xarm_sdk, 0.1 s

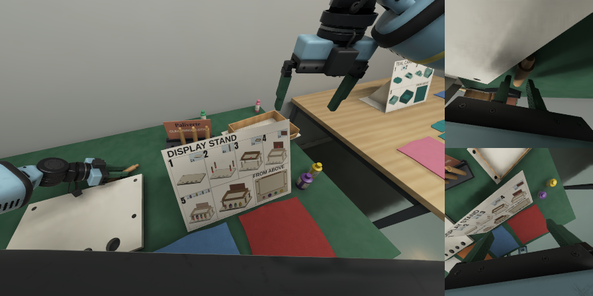R 458 -177 1193, 0 0 -100, 0 -100 0, 110. L 511 442 827, 50 -51 -70, 72 70 0, 32. Base. Camera 162 2 1371, 67 1 -74, 2 -100 0
right.set_servo_cartesian([457.9, -177.0, 1193.5, -180.0, 0.0, 0.0])
right.set_gripper_position(850)
left.set_servo_cartesian([511.4, 441.9, 826.5, 179.8, 45.3, 134.1])
left.set_gripper_position(249)
base.move(0.0, 0.0, 0.0)

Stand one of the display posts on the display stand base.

right.set_servo_cartesian([457.6, -177.1, 1193.7, -180.0, 0.0, 0.0])
left.set_servo_cartesian([511.3, 442.9, 821.6, 179.8, 45.3, 134.0])
base.move(-0.1, -0.1, 0.0)
